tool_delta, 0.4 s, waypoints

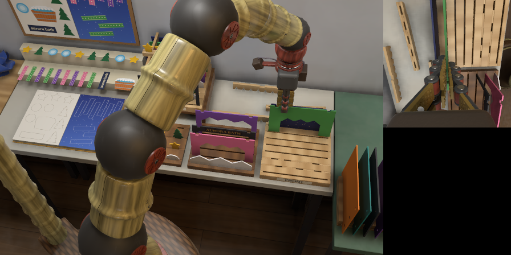R 206 1019 812, 4 100 0, -19 1 -98, 2. Base. Camera 1172, -5 81 59, 100 6 0

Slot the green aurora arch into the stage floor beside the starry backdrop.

R498500507500500500498 B500500500
